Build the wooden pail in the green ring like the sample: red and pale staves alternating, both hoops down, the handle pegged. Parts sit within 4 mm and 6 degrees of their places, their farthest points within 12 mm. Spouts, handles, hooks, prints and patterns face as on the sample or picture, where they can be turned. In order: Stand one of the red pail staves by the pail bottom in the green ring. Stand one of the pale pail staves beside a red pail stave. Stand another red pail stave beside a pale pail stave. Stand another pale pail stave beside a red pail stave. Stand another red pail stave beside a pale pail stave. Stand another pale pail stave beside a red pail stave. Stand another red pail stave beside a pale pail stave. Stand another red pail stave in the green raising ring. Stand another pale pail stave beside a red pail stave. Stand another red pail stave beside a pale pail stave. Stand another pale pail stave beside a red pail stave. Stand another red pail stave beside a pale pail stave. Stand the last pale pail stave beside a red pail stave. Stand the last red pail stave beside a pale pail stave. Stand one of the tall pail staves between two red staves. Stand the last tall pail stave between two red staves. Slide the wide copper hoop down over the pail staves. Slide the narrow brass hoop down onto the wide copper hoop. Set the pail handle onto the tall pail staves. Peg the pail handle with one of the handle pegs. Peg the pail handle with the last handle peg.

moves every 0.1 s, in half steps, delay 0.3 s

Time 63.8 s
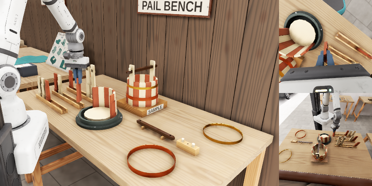C521 R427598544499600500403499523009e400472487

R506502491500504500500
R502498499
hold
hold
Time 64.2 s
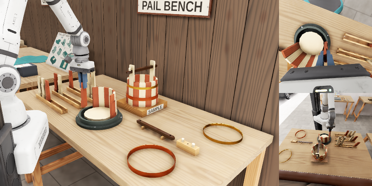C521 R434599535500600500409500541009e403470482

hold
R501514497502500499500
R504528495503500498500
R504536495503500498500
R503534498
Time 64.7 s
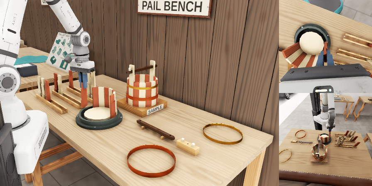C521 R434599535500600500409500541009e403470482

R502532499
R500528500
R502516499
R500504500
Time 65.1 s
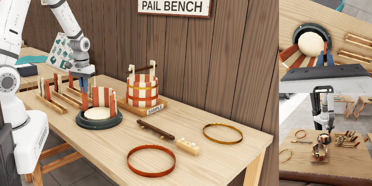C521 R435605534501600502409500542009e406472485

hold
hold
R500500500500500500519
hold
